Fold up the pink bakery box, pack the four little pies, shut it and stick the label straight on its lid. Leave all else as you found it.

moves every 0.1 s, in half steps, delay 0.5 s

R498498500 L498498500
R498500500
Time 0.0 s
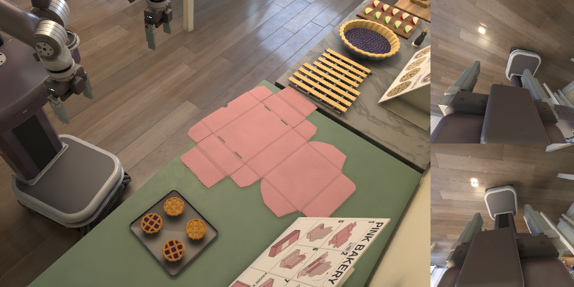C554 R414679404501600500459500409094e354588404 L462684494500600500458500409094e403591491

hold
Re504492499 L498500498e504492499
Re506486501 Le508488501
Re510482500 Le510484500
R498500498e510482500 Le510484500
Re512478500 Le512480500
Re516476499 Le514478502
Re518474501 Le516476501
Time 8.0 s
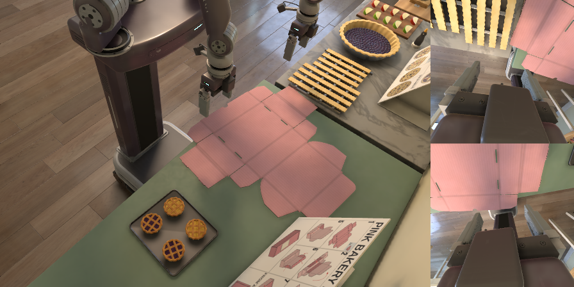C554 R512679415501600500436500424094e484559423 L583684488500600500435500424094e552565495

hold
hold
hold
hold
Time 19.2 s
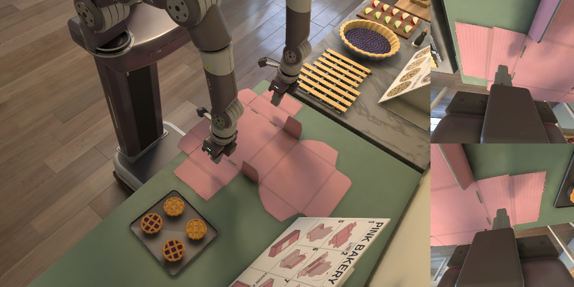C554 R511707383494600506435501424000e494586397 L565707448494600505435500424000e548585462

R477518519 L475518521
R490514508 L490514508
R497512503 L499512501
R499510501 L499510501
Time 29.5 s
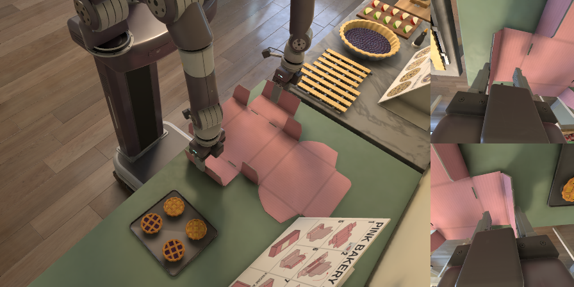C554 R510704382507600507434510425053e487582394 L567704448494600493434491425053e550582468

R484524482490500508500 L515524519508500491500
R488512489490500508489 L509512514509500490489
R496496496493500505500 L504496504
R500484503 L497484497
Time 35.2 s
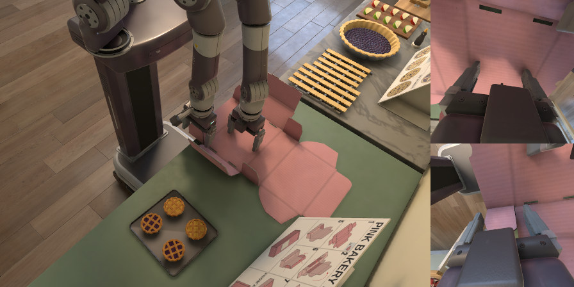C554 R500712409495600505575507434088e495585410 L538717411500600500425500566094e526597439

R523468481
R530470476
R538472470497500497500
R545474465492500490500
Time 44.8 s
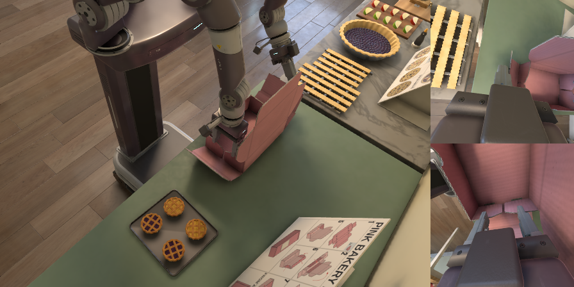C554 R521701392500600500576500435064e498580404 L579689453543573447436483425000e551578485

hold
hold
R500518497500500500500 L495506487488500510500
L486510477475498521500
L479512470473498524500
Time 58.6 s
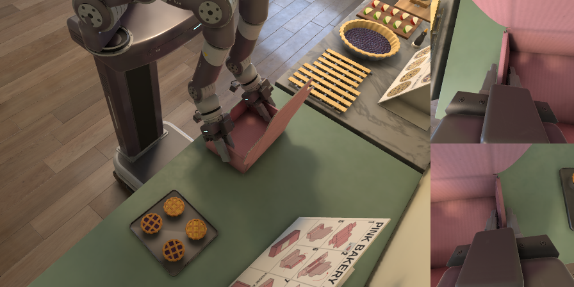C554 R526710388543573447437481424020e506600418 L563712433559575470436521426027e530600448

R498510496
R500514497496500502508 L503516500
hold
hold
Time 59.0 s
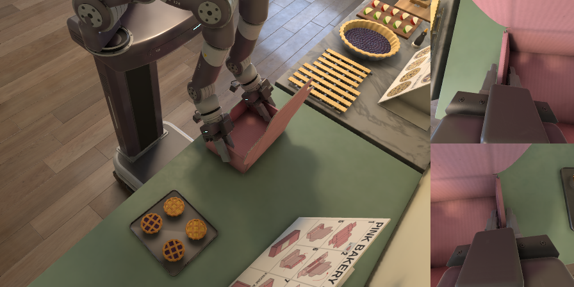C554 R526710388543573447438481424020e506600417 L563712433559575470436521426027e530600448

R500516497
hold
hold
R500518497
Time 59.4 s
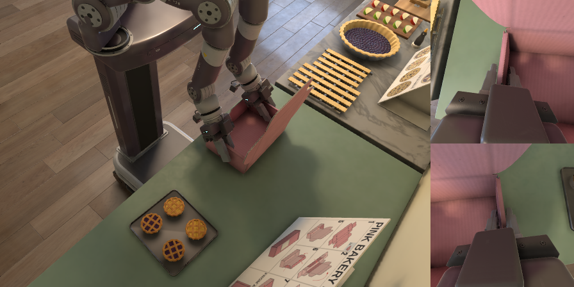C554 R526710388543573447438482424020e506600417 L563712433559575470436521426027e530600448

hold
hold
hold
R500518497496502502510
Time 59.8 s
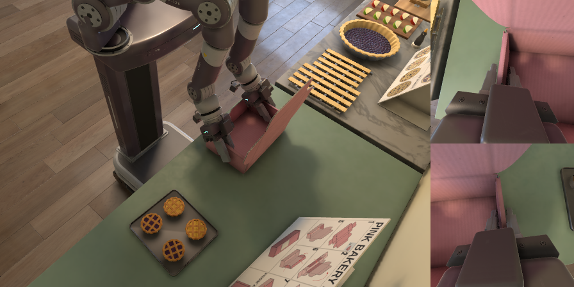C554 R526710388543573447438481424020e506600417 L563712433559575470436521426027e530600449

hold
hold
hold
hold
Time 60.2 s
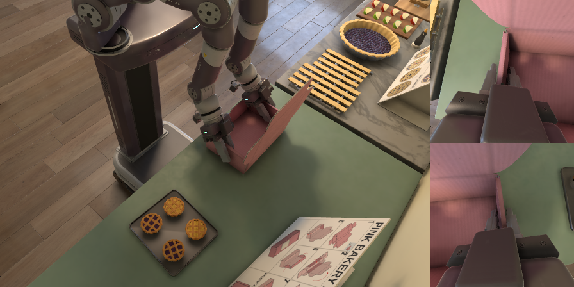C554 R526711388543573447438481424020e506600417 L563712433559575470436521426027e530600449

R501514496496500496491
hold
hold
hold
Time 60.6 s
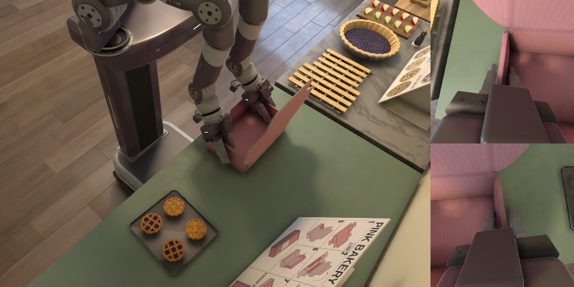C554 R526711388541574447438480424031e506600418 L563712433559575470436521426027e530600449

hold
hold
R500512494 L506514503
R500512494494500497490 L506514505494498492487
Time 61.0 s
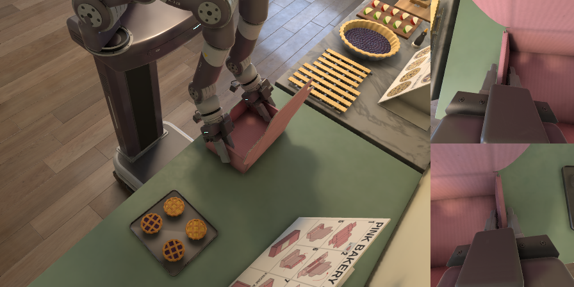C554 R526711388541574447438480424023e506600417 L563712433559575470436521426027e530600449

R498512493
L506514505
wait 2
R498514493491500498504
R498514493491500498510 L504514504500502492510
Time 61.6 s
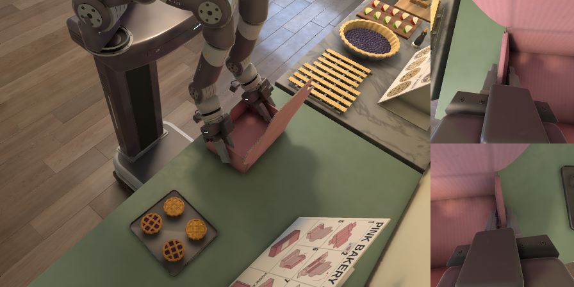C554 R526711388541575448438481424021e506600417 L563712433559575470437520425021e531600449

hold
hold
hold
R501512496
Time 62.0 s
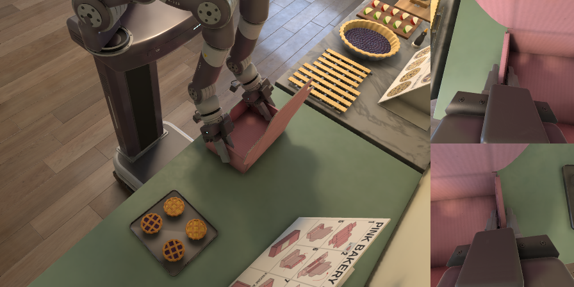C554 R526711388542575448438482424020e506600417 L563712433558575469437518425020e531600449

R501512496496500496490 L503514503497500492490
hold
hold
R500512494
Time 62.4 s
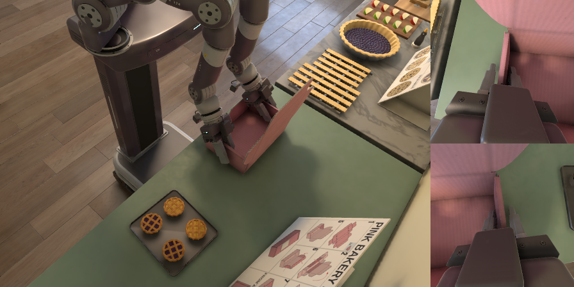C554 R525711387541574447438480424030e506600417 L564712434559575470437520425030e531600449

L504516504
R500512494493500496500
hold
R500514494
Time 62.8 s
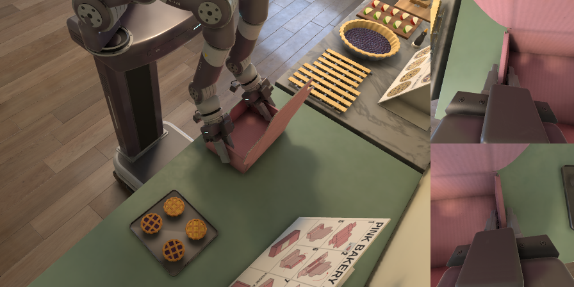C554 R526711388541575448438481424022e506600417 L564712433559575470436520425022e530600449

L504518504
hold
hold
hold
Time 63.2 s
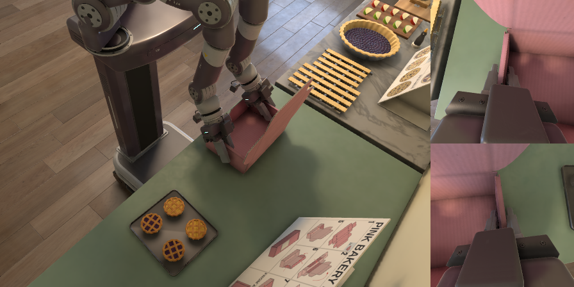C554 R526711388541575447438480424022e506600418 L564712433559574470436520425022e530600449

hold
R500514494494500495503 L504518504497500494504
hold
hold
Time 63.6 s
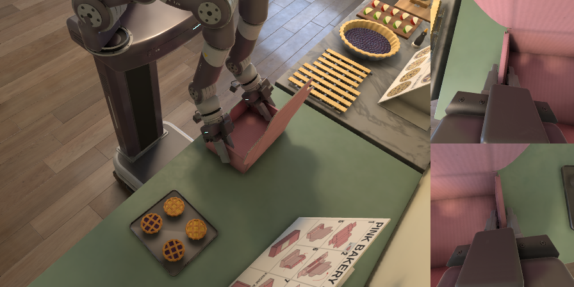C554 R526711388541575447438480424022e506600418 L564712433559574470437520425022e530600449

R500514494
hold
R500516494
hold
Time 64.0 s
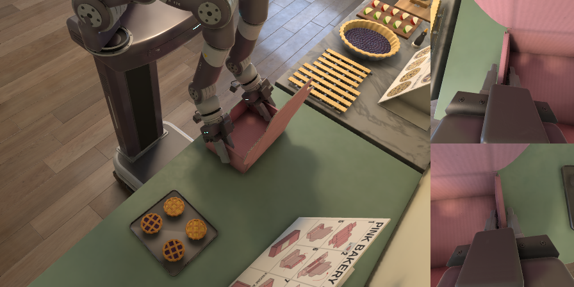C554 R526711388541574447438481424025e506600417 L564712433559575470437520425026e530600449

hold
L503516503
hold
hold
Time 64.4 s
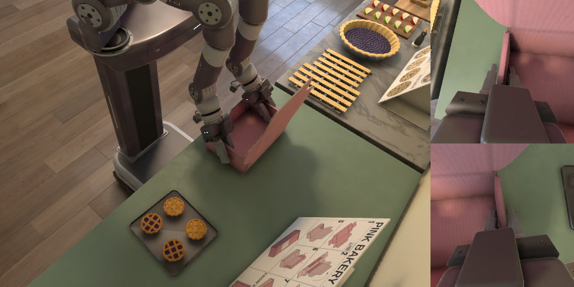C554 R526712387541574447438480424025e506600418 L564712434559575470437520425026e530600449

R501514496
hold
hold
hold
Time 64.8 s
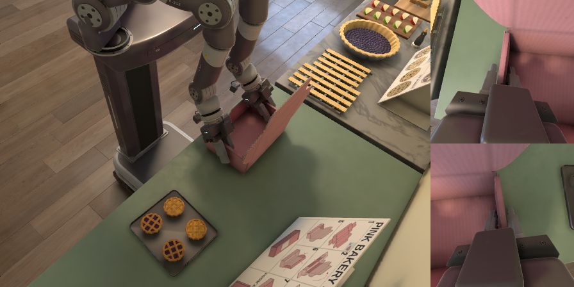C554 R525712387540575447438480424025e506600418 L564712434559575470437520425026e530600449

hold
R501514496496498496511 L503514503497502494510
hold
hold
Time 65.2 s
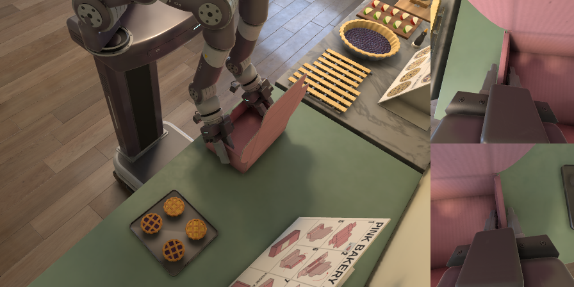C554 R525712387540574447438480424025e506601418 L564712434559575470437520425026e530601448

hold
R501510496497500492500 L503512500493500496500
R506490500510500480500 L501492496479500508500
R507466504525500469500 L497466492466498520500
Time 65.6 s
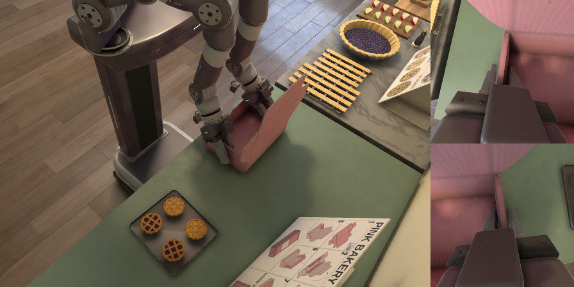C554 R525712387540575447438480424036e506601418 L564712434559575470437521425036e530601448

R498450511527496476500 L487450499470500521500
R478446521521494489500 L473444518487504518500
R462436527519494503500 L465432533502506518500
R455426529520494513500 L464424540512504525500
R459440512525496526500 L482442540524502533500
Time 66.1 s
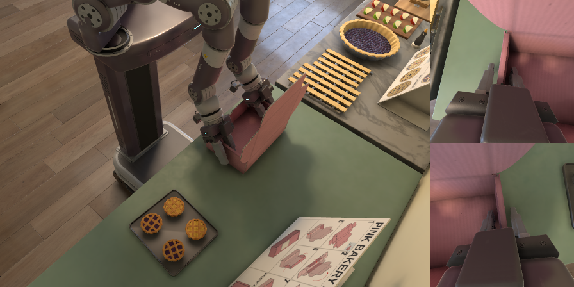C554 R526710388545575452436489424036e504597414 L564711433555576465436511424036e533597452

R466464490530500538500 L507468536534500539500
R472480472532502545500 L526484534542498543500
R474486463531502550500e484468464 L531488534546498545500e516482515
R473490459528504550500e498488479 L528486534543506542500e537498507
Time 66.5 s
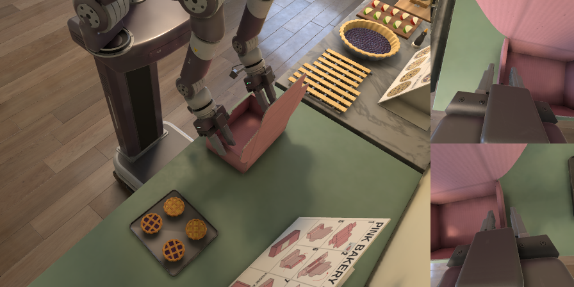C554 R521698392549580466439504421036e495580411 L558697437543581459434497425036e533579462

R470492456528506547500 L524482533537516536500
R462500441523514531500 L511476526522542523500
R452510422513524515500 L501468520509568511534
R447518403502534504500 L489462515499584504500
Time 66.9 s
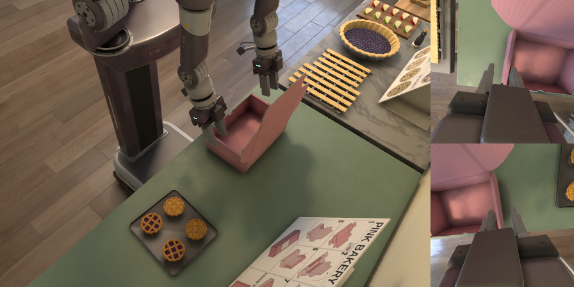C554 R514691390525596485437505422036e487567405 L560691445517597482436498424036e537568469

R448522391496542499533 L485460513494590500500
R458524383491544495500 L488462513493592499500
R465522378490544493500 L491464513493592499500
R470520375488544495500 L491464513496592499500
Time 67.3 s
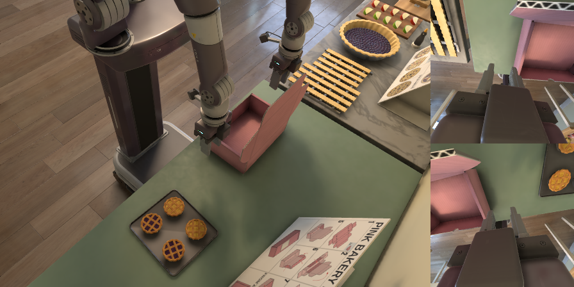C554 R507690379498600503431500427036e484571394 L565686451496600503421499439036e541567471

R470520375489544498500 L489464512497590497500
R470526378487546499500 L491470510497574497500
R471530384489544498500 L492478509499554499500
R476528405489536498500 L495488506500530500500
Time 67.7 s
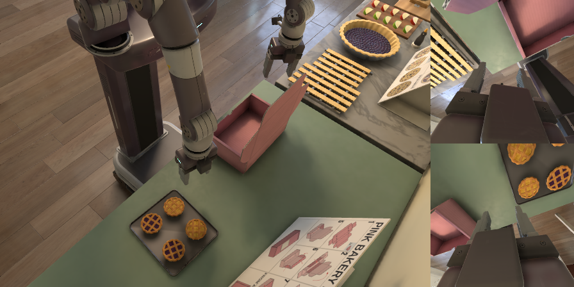C554 R498694359500600502415501447069e478576384 L562679453497600502400497493070e538562474

R483522433490526499500
R493512464
R498502487494504500500
hold
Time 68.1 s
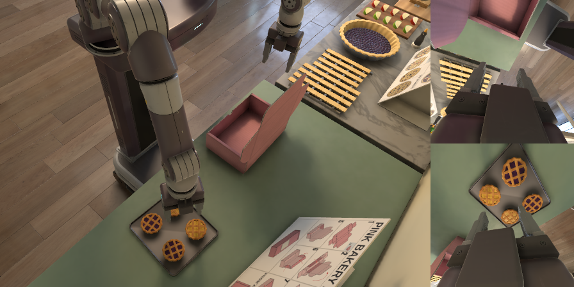C554 R491700330501600495402500481069e470590369 L560671455500600500418500557070e532555479

hold
R499498501500500500500
hold
L500498503
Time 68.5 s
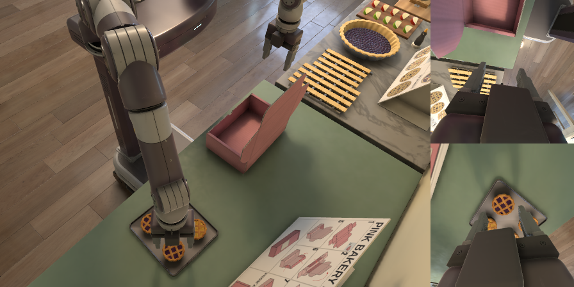C554 R488704318501600491400501496069e468596366 L560670455500600500423500564070e531554480

L499498507
R500498503
hold
hold
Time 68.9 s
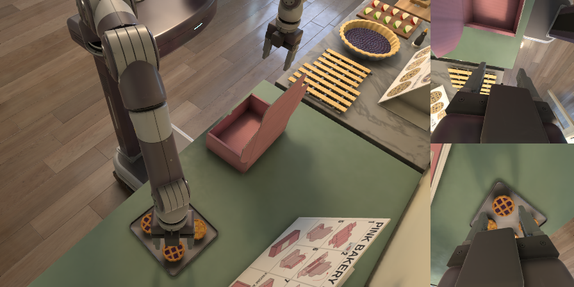C554 R488704317501599489400500497069e469596366 L560670456500600500423500564070e531554480

R496516499
R494532497
R496542499
R499540499
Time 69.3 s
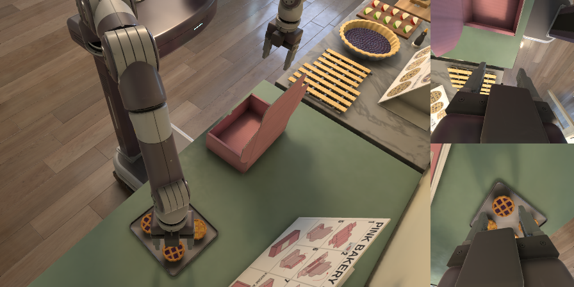C554 R488704317501599490400500497069e469596366 L560670456500600500423500564070e531554480

R499530501
R500514503499500499478
hold
R497498503500500500500
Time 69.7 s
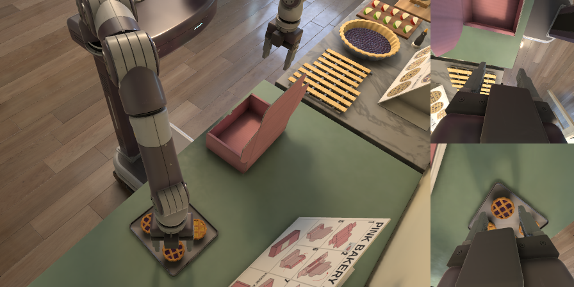C554 R488708317501599490400500497069e468600365 L560670456500600500423500564070e531554480

hold
R500496503
R500478506
R502456513500498500500
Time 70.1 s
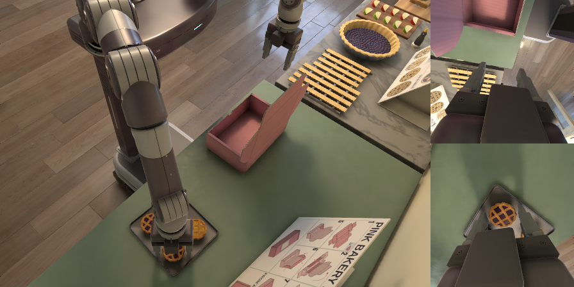C554 R488715316501599489400501497055e469605364 L560670456500600500423500564070e531554480

R509438541500492500500
R516434574500484500500
R523442602500478500500
R527456619500476500500
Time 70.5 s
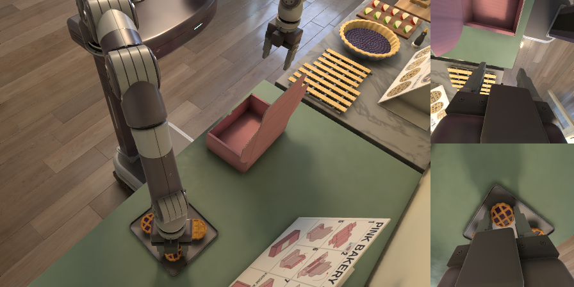C554 R487714317501599490400501497048e469604365 L560670456500600500423500564070e531554480

R528466623501476501500
R530470625501474501500
R531474623503474500500
R535476622503476500500
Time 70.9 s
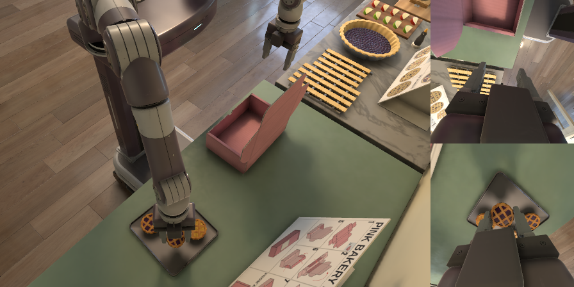C554 R490702327502599489401501489048e471587372 L560670456500600501423500564070e531554480

R552484615500476500500
R570492607500474500500
R581498601503474500500
R585500599503474500500
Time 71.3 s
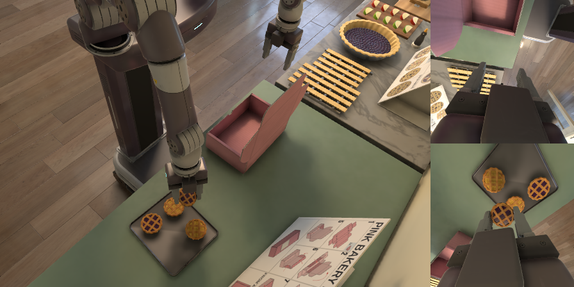C554 R497695353503599489404500471048e477575385 L560670456500600500423500564070e531554480

R587502598501474499500
R587502595501474499500
R589502595501474499500
R591502593501474499500
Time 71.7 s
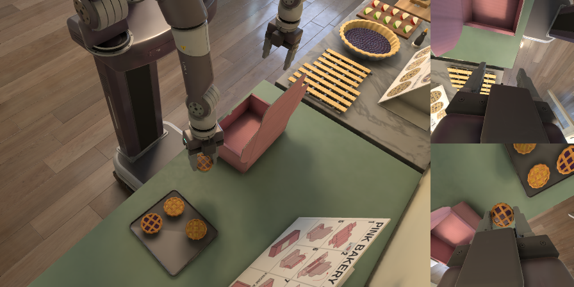C554 R509693376505599490411500454048e487572400 L560670456500600500423500564070e531554480

R591502593501474499500
R588502588501476499500
R570502572501482499500
R549500553501486499500
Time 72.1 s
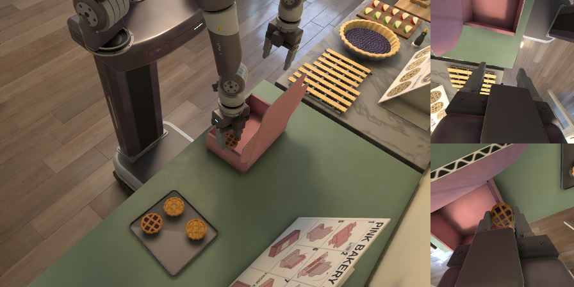C554 R528693395506599491421499438048e497574414 L560670456500600500423500564070e531554480

R524498527
R508498510
hold
hold
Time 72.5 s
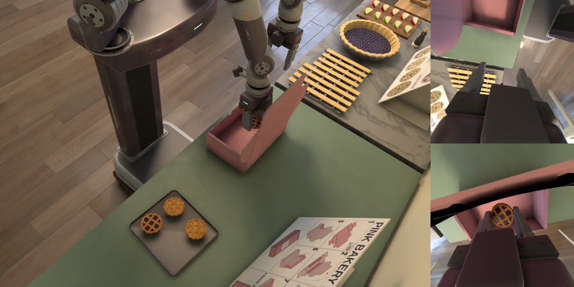C554 R547693414508599492434499425048e504580426 L560670456500600500423500564070e531554480

hold
hold
R496498502
R494496500
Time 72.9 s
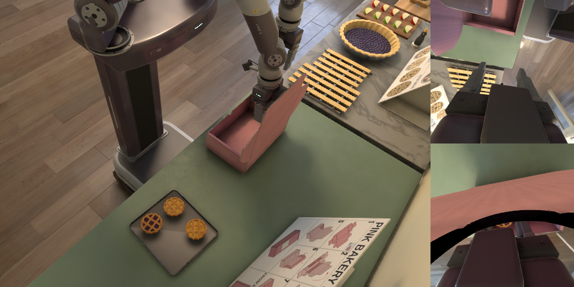C554 R551694419508599493437500422048e505581428 L560670456500600500423500564070e531554480

hold
R497498500
hold
hold
R503516497
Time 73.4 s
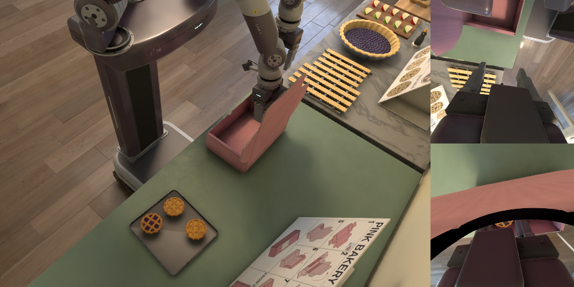C554 R551694419508599493437500422048e505581428 L560670456500600500423500564070e531554480

R510540492
R514568488
R516584488
R511578491
R504556496500502497500
R500532497
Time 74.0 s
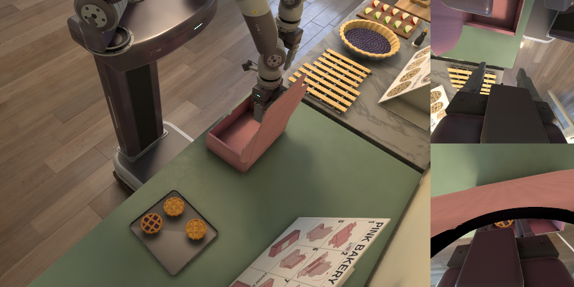C554 R552696419508599493437500422048e507585428 L560670457500600500423500564070e531554480

R499516499500500497521
R497506500
hold
hold
